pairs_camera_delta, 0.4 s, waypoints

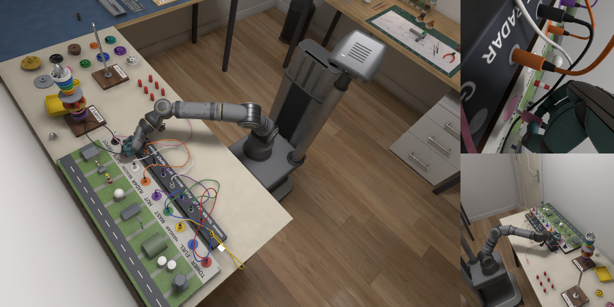R -400 -17 1053, -91 27 30, 6 82 -57, 0, tips 16 30 90, 15 49 92, 5 38 52. Base. Camera 987, 13 -53 -84

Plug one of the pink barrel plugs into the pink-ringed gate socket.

position x=+2 y=-4 z=+1 rotation rx=+0.4 ry=-1.3 rz=+0.9 grip=-1 thumb thumb_x=+1 thumb_y=+11 thumb_z=-6 index index_x=+2 index_y=-10 index_z=-6 middle middle_x=+0 middle_y=+0 middle_z=+0
